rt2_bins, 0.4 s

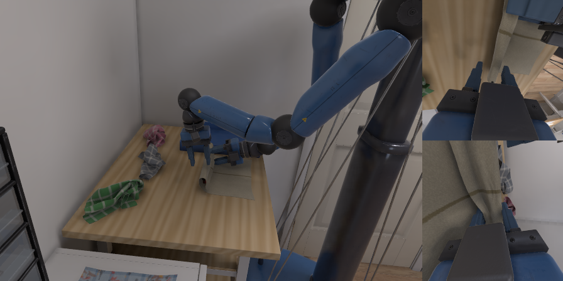R 444 -126 42, 94 -8 -34, 34 -4 94, 40. L 482 -13 88, -20 2 -98, -98 9 20, 45. Base. Camera 480 828 583, -3 -90 -44, -100 0 6

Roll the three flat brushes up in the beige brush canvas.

0 128 128 128 128 128 128 153 121 129 114 129 137 128 131 128 128 128
